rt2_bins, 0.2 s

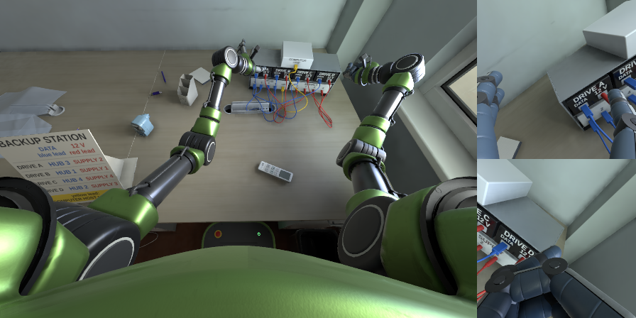R 814 -512 978, 97 3 -26, 20 -74 64, 0, tips 0 -3 140, 12 -34 61, -12 -33 58. L 876 -71 977, 93 -30 -23, -37 -74 -56, 126, tips 0 75 145, 12 -74 147, -12 -74 147. Base. Head 0 62. Camera 100 -2 1415, 47 0 -88, 0 -100 0

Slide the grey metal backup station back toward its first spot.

0 128 128 128 128 128 128 254 128 102 130 128 113 176 128 110 174 128 128 128 128 128 128 0 128 128 128 128 128 128 128 128 128 128 128 128 128 128
